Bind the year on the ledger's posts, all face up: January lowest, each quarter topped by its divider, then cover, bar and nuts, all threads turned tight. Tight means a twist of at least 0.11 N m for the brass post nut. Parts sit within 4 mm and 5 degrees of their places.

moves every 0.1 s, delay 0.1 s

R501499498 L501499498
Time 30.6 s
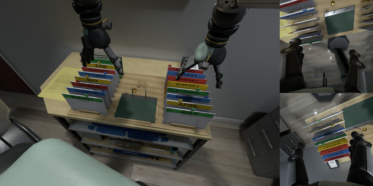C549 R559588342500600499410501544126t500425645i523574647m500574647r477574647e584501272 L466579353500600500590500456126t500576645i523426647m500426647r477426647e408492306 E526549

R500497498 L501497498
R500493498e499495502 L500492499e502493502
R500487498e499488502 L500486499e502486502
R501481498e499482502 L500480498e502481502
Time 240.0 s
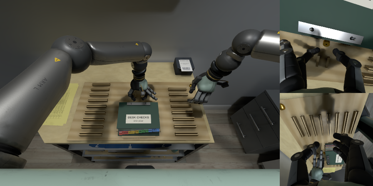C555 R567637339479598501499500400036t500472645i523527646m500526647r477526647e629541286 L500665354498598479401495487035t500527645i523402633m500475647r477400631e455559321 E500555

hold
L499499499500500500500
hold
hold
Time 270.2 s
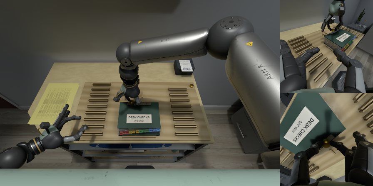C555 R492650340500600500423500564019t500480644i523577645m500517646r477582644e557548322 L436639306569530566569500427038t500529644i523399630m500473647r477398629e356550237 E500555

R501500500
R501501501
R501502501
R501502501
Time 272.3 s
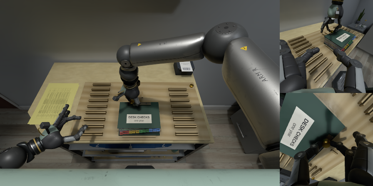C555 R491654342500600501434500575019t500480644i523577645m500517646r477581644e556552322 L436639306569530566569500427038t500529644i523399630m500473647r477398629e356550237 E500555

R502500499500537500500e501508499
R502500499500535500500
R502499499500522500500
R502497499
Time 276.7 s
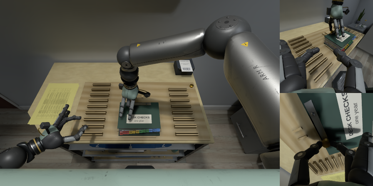C555 R492654342500600500458500409019t500480644i523594636m500517646r477596635e555547322 L437639306569530565569500427038t500529644i523399630m500473647r477398629e356550237 E500555

R501499499499558500500i500496503
R501499499499558500500e500512500
R501499499500558500500t500517494r500495503e499505500
R501499499500557500500e499503500
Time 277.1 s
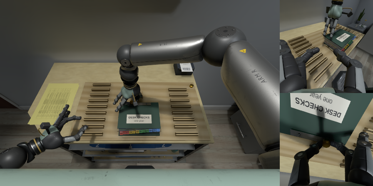C555 R491654342500600499403500475019t500481644i523590640m500517646r477589640e556554322 L436639306569530565569500427038t500529644i523399630m500473647r477398629e356550237 E500555

R500499499500559501500m500476489r500495503e498500501
R501499499500558501500e500499500
R501499499500558500500e497499500
R501499500500558500500
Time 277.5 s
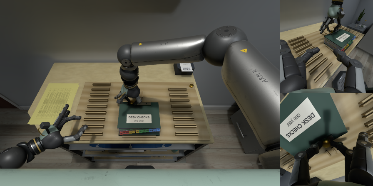C555 R491654342500600500419500559019t500481645i523589640m500517646r477584642e557554322 L436639306569530566569500427038t500529644i523399630m500473647r477398629e355550237 E500555

R501499500500558500500e502511499
R501499500500541501500
R501499500500517500500
hold
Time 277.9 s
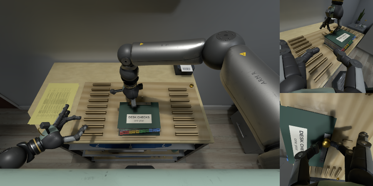C555 R492654342500600500475500597019t500481645i523589640m500517646r477584643e557557322 L436639306569530566569500427038t500529644i523399630m500473647r477398629e356550237 E500555

R501499500500500500500
Rt500515494i500499500m500479491r500499501
R501499499500498500500t500507498m500490497r500499500
R501499499501494500500t500499500i500501500m500500501r500500499
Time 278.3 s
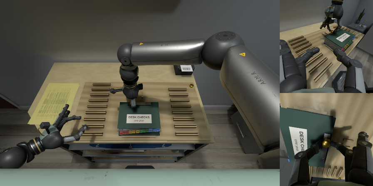C555 R492654342500600499476501597019t500481645i523588641m500517646r477584643e557557322 L436639306569530566569500427038t500529644i523399630m500473647r477398629e356550237 E500555

R501499499501485500500i500499501m500501500r500501499e495488501
R501500499500475500500e493482500
R500500499500462500500t500500499i500500501m500501499r500501500
R500499499500450500500t500499500i500501499m500501500
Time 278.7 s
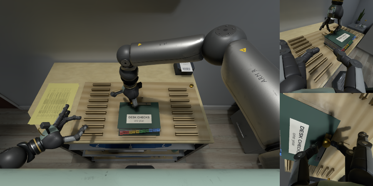C555 R492655342500600500449500586023t500478645i523588641m500519646r477585642e556554322 L436640306569530566569500427038t500529644i523399630m500473647r477398629e356551237 E500555

R501500498500446500500t500498500m500502500
R501499499500444500500t500498500
R501499498500444500500
R501498498501444501500i500509494m500501500r500507495
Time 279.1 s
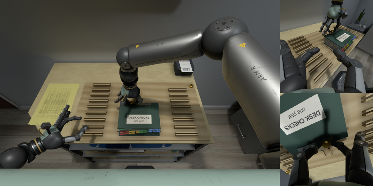C555 R491655342500600500402500521026t500476645i523585643m500521646r477585642e554548322 L436640306569530565569500427038t500529644i523399630m500473647r477398629e356551237 E500555

R501499498501444501500i500514490m500501500r500511493e490482497
R501499498500443500500m500501500r500514490
R501498498500444499500i500506495m500501500r500511492
R501499499501445500500i500504497r500505496
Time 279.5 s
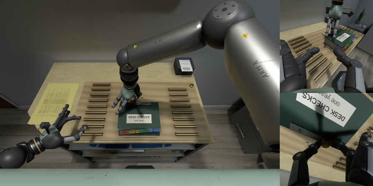C555 R491653341500600500420500440028t500476645i523595635m500522646r477597634e550539321 L436639306569530566569500427038t500529644i523399630m500473647r477398629e356550237 E500555

R502500499501444500500i500504496r500504496
R502499499500444500500e492491497
R502499499500444500500r500503497e497498499
R502500499501444500500r500502498e499501500
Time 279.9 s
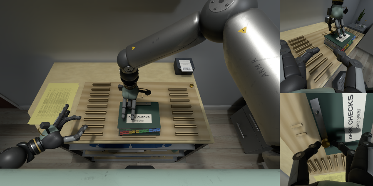C555 R492654341500600500493500400028t500476645i523596635m500522646r477599633e547533320 L437639306569530566569500427038t500529644i523399630m500473647r477398629e356550237 E500555

R502499499501444500500e501503501
R501499499500444500500e499500500
R501499499500443500500e496498499
R501499500501444500500r500503498e499501500
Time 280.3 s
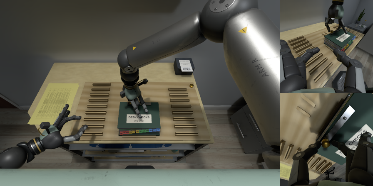C555 R492654341500600500570500429028t500476645i523595635m500522646r477598634e547534320 L436639306569530566569500427038t500529644i523399630m500473647r477398629e356550237 E500555

R501499499501460500500
R501499499500483500500r500504496
R501499499r500503497
hold
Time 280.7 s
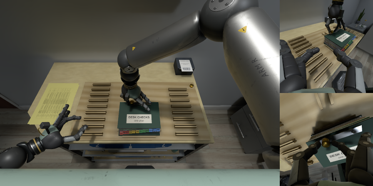C555 R492654342500600500595500469028t500476645i523595636m500522646r477600631e546533319 L437639306569530566569500427038t500529644i523399630m500473647r477398629e356550237 E500555

Rt500501500i500507494
R501499499500507500500t500505500m500496500r500501499e503507502
R501499499500517500500i500507494e508514504
R501500499500533500500t500505500m500496500
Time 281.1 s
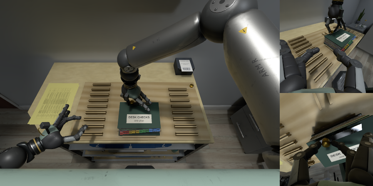C555 R492654342500600500592500461025t500478645i523599633m500521646r477602629e547534320 L437639306569530566569500427038t500529644i523399630m500473647r477398629e356550237 E500555

R502500499500548500500t500501500
R502500499500556500500t500507497i500501499m500490496r500498502
R501499498500559501500t500514494i500497503m500481492r500495504
R501499498500558500500t500518492i500494505m500476489r500494505
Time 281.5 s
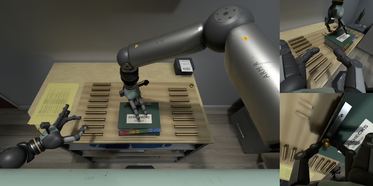C555 R492654341500600500543500409020t500479645i523601631m500517646r477602630e552542322 L437639306569530565569500427038t500529644i523399630m500473647r477398629e356550237 E500555

R501499498499556500500i500492506m500478490r500494505e503514501
R501499498499557500500i500493505m500477490r500494505e501510500
R501499498500557500500i500493505r500493505
R501499498500559500500i500493504r500493504
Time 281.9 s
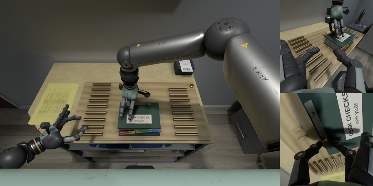C555 R492654341500600500459500409019t500480644i523592637m500517646r477594636e555548322 L437639305569530565569500427038t500529644i523399630m500473647r477398629e356550237 E500555

R501499499500558500500i500493504r500493504
R501499499500558500500i500495503r500493504e499510500
R501499499500559500500t500517494i500494503r500493504e496498500
R500498499500559501500r500493504e498496500
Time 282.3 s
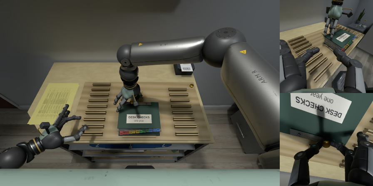C555 R491654342500600500403500475019t500481644i523585642m500517646r477586641e557554322 L437638306569530565569500427038t500529644i523399630m500473647r477398629e356550237 E500555

R500498499500558501500t500516494r500493503e499500500
R501499499499558501500i500496502e499499500
R501499499499559500500e497502500
R501499499500559500500e498502500
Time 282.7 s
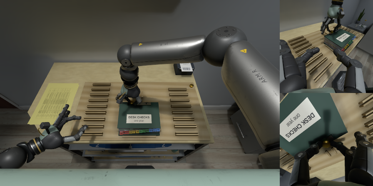C555 R491654342500600500419500559019t500481645i523580644m500517646r477578645e557554322 L436639306569530565569500427038t500529644i523399630m500473647r477398629e355550237 E500555

R501499499500559500500e499504500
R501499499500543500500
R501499499500519500500
Rt500514495i500499500m500480492
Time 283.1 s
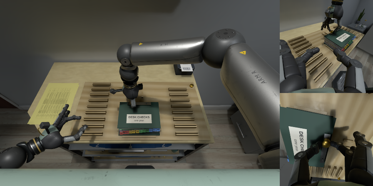C555 R492654342500600500478500598019t500481645i523578645m500517646r477577645e557555322 L436638306569530566569500427038t500529644i523399630m500473647r477398629e356550237 E500555

Rt500509497m500488496r500499501
Rt500507498m500491497
R501499499500498501500t500503499m500495499r500499500
R501499499500496501500t500501500i500501500m500499500r500500499
R501499499500487500500t500500499m500500499r500501499
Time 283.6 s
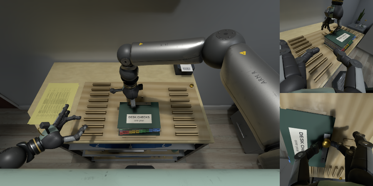C555 R492654342500600500478500597020t500480645i523577645m500518646r477577645e557556322 L436639306569530566569500427038t500529644i523399630m500473647r477398629e356550237 E500555

R501499499500476500500t500500499e494491501
R500499499501463500500t500499500m500500499
R500499499501451500500t500498500i500503499m500501500r500504499
R501499498501445500500t500498500m500502500e493485499
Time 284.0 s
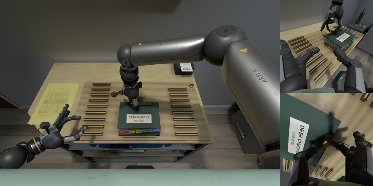C555 R491654342500600500445500584023t500478645i523578645m500519646r477577645e556553322 L436639306569530566569500427038t500529644i523399630m500473647r477398629e356550237 E500555

R501499499500443500500i500502499r500502499
R501499499500443500500i500504497r500504498
R501499498501443500500i500511493m500501501r500512493e491481498
R501499498501443500500i500516490m500501501r500513492
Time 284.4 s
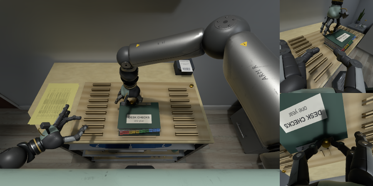C555 R491654342500600500401500515026t500476645i523581644m500521646r477581643e554546322 L436639306569530566569500427038t500529644i523399630m500473647r477398629e356550237 E500555

R501499498500443500500i500515490m500501501r500513492
R501499498500444500500i500510492m500501500r500510493e487483496
R502499499501444500500i500506495r500508494
R501499499501444500500
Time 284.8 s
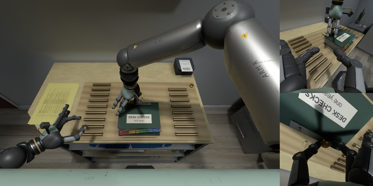C555 R491654341500600499425499434028t500476645i523598633m500522647r477598633e549538321 L436639306569530565569500427038t500529644i523399630m500473647r477398629e356550237 E500555

R501499499501443500500r500504496e492491497
R502499499501443500500r500502498e497497499
R503500499500443500500i500501499r500502498e498501500
R502499499500443500500r500503497e498501500
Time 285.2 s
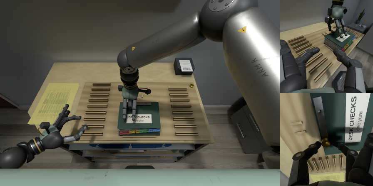C555 R492654341500600500500500400028t500476645i523602630m500522646r477600631e546533320 L437639306569530566569500427038t500529644i523399630m500473647r477398629e356550237 E500555

R501499499501444500500e498501500
R501499499501444500500e497499499
R501499499501444500500e496499499
R501499499501459500500r500502498e498501500
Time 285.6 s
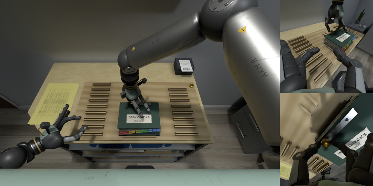C555 R492654341500600500576500436028t500476645i523603629m500522646r477600631e546532319 L436639306569530566569500427038t500529644i523399630m500473647r477398629e356550237 E500555

R502499499500481500500
Rr500504496
R501499500r500504496
Rr500503497
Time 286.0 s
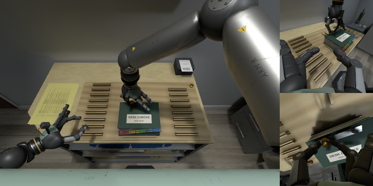C555 R492654341500600500595500468028t500476645i523603629m500522646r477600632e546532319 L437639306569530566569500427038t500529644i523399630m500473647r477398629e356550237 E500555

R501499499500506500500t500504500m500496500e505510503
R501499498500516500500t500505500m500495500
R502500498500531500500e509516504
R502500499500546500500t500501500m500498500
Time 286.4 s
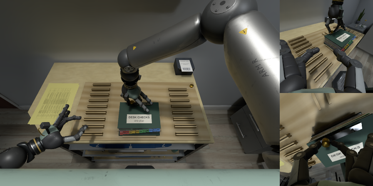C555 R492654341500600500591500458024t500478645i523603629m500520647r477599632e548535320 L437639306569530566569500427038t500529644i523399630m500473647r477398629e356550237 E500555

R502500499500556500500t500505498i500498501m500493497r500503498
R502499499500558500500t500512495i500494505m500484493r500499500
R501499498500558500500t500518493i500494505m500476489r500496503
R501499499500557500500i500494505m500478490r500494505e503515501
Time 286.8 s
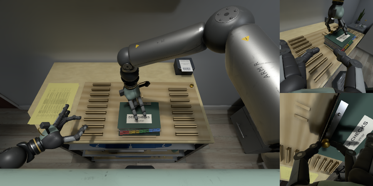C555 R492654341500600500535500406020t500479645i523600631m500517646r477599632e553543322 L437639306569530565569500427038t500529644i523399630m500473647r477398629e356550237 E500555

R500499499500557500500i500494505m500478490r500494505e501511501
R501499499500557501500i500493505r500493505
R501499499500558501500i500493504r500494504
R501499499499559500500i500493504r500495503e501516500
